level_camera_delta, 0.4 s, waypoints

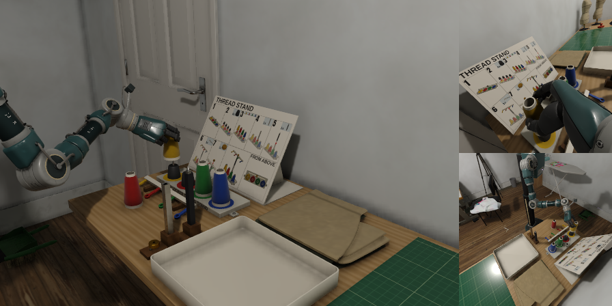R -214 429 1319, 40 62 67, 86 -1 -51, 37, tips 15 21 124, 24 71 125, 6 74 125, -10 42 56, -22 41 51. Base. Camera 1384, -1 35 94, 100 2 0

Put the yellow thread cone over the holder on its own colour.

R501508504502500500485t502520495i499489497m500489497r500500500l501499501 B500500500
